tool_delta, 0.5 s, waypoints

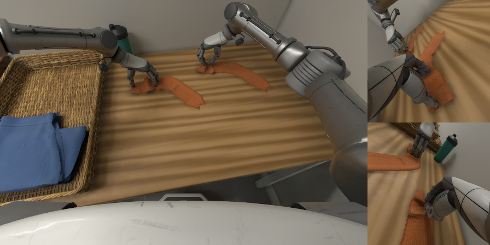R 120 504 651, 0 100 0, -98 0 19, 8, tips 18 46 128, 24 69 133, 6 73 133, -11 77 131. L -179 518 522, 0 100 0, -98 0 -17, 82, tips 10 -2 135, 25 -99 137, 7 -100 136, -11 -99 133. Base. Head 0 58. Camera 1316, 0 85 52, 100 0 0

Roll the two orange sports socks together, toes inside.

R500500484500500500537t495474506i501512502m500508503r500504500 L500500502500500500518t498505500i500491499m500487499r500491499 B500500500
